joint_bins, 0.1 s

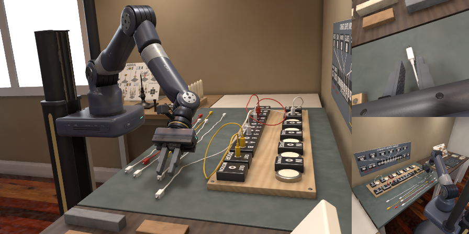R joints 32 65 70 -80 45 -60, 506 -468 869, -3 -81 -59, -100 3 0, 21. Torso joints 525. Base. Camera 815 -1194 1187, -34 91 -22, 94 33 -7

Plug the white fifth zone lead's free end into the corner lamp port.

128 128 128 128 128 128 48 128 128 128 128
